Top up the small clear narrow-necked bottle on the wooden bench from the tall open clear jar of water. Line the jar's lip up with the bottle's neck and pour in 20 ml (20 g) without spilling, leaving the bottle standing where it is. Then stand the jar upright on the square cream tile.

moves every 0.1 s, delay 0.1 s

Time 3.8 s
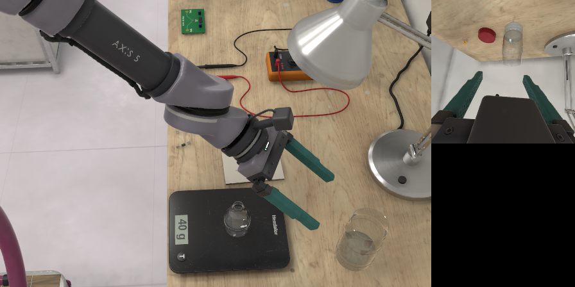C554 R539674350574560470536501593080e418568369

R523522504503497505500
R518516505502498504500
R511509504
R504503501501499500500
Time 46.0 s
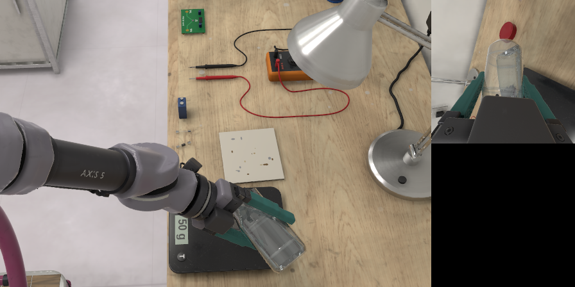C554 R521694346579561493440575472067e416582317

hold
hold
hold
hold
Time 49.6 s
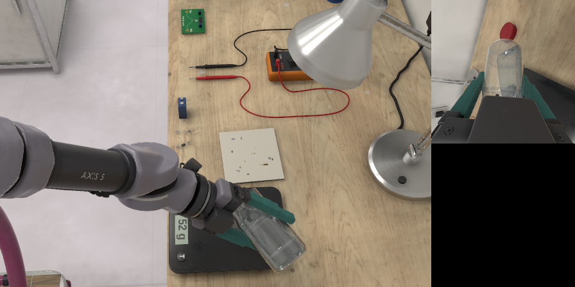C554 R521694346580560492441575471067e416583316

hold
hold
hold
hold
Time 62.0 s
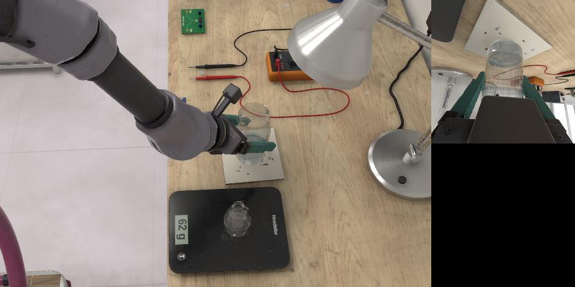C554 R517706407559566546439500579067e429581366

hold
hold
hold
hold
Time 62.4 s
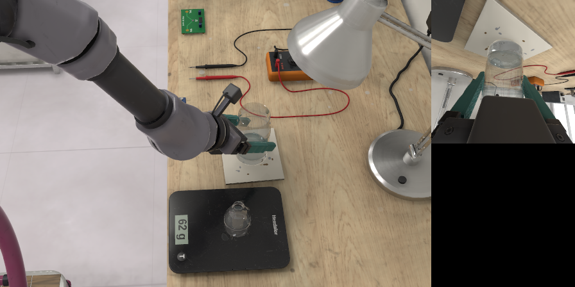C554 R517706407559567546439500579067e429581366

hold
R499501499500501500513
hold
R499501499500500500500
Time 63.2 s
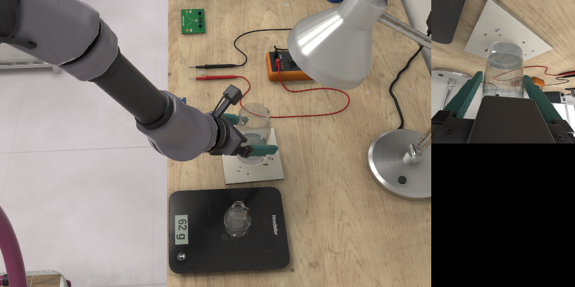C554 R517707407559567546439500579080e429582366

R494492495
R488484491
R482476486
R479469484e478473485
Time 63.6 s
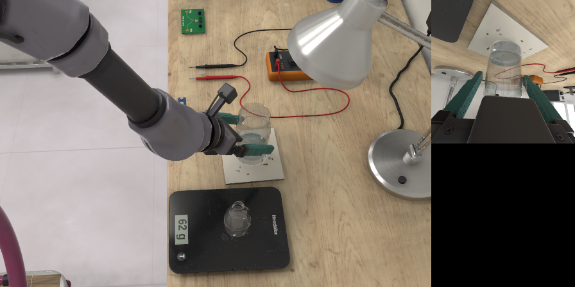C554 R514702404559566546439500579080e427578365

R477464482e473469482
R476460482
R478461484
R482466487
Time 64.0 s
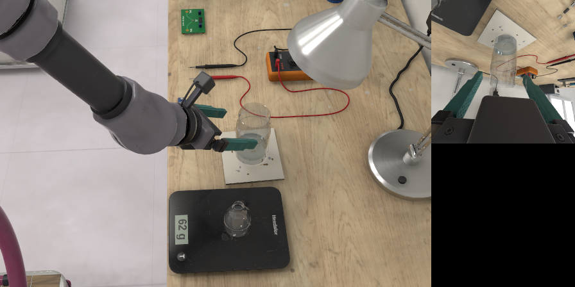C554 R505687397559566545439500579080e415565359

R487474490
R490480493
R494488496
R498495498
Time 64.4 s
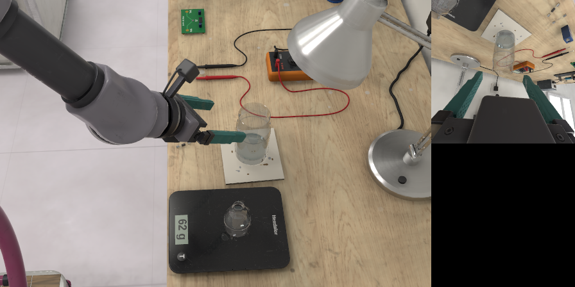C554 R500677393559567545439500579080e405557356

hold
hold
hold
hold
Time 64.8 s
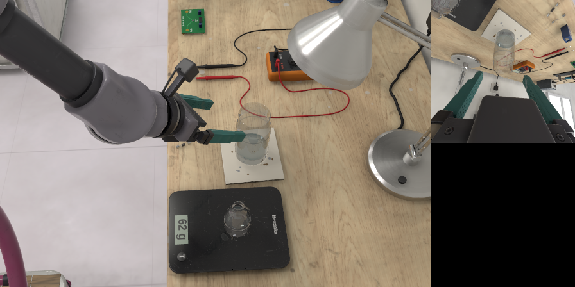C554 R500677393559567546439500579080e404556356

hold
hold
hold
hold
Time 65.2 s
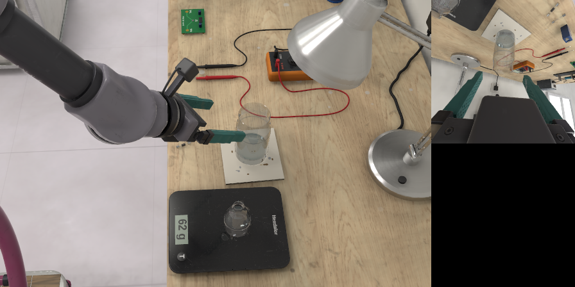C554 R500676393559567546439500579080e404556356

hold
hold
hold
hold
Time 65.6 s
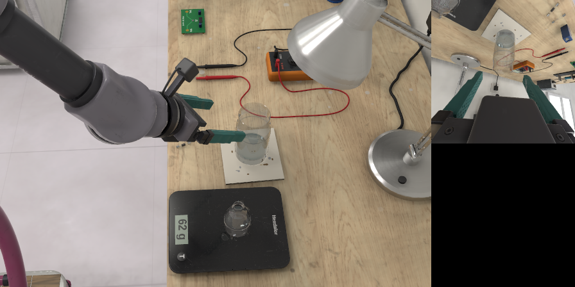C554 R500677393559567546439500579080e404556356

hold
hold
hold
hold
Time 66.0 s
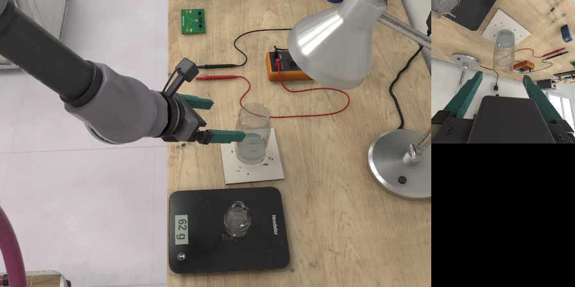C554 R500677393559567546439500579080e404556356

done
